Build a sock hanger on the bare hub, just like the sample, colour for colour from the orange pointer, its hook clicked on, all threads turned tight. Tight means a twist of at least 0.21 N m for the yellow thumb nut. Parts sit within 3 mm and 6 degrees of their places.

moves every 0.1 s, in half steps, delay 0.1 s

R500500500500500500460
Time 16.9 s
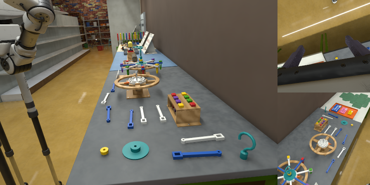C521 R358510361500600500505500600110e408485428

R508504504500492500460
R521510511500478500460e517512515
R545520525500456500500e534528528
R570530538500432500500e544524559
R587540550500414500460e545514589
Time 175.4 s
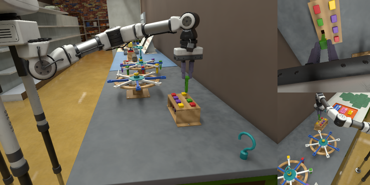C521 R548561436500600500400500495019e468516476

R411466540500524500500
R390476545500528500500
R380486550499532502500
R377492552499532502500
R377500552499532502500
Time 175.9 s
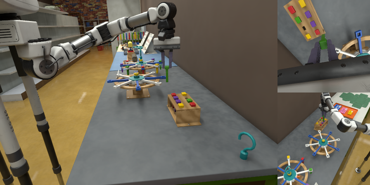C521 R525552446501600500401501517019e450511495

R376504549499532502500
R378510550499534502500e382500557
R377514552499534502500e377500547
R377518552499532502500e374516542
R378522550499532502500e366508529
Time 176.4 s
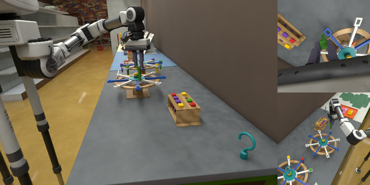C521 R492554459501600500411501545019e421512512

R385526546499530502500e367510519
R398524540501526503500
R430522527499518502500
R461518516499510502500e448504499
R483510507e472490497
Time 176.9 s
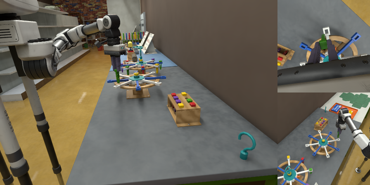C521 R465559470500600500424500565019e390517517

R495504503500502500500
hold
hold
hold
R500500500503500499500
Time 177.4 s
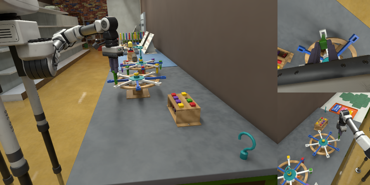C521 R463561471500600500425500567019e387516517

R501500498503500497500
R499502497
R498504499
R500508500
R502512501
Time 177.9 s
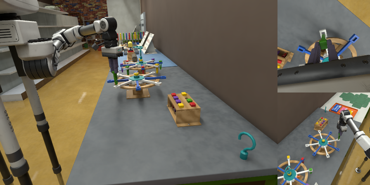C521 R463561471501600501425500567019e387516517

R500512500
R500512500
R500510500
R500510500
R500512500
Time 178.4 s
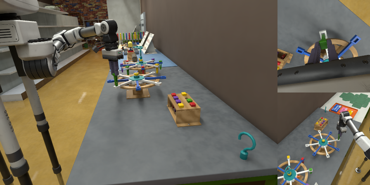C521 R463564471501600501426500567019e387518517

R500512500
R500512500
R500512500
R500510500
R500510500
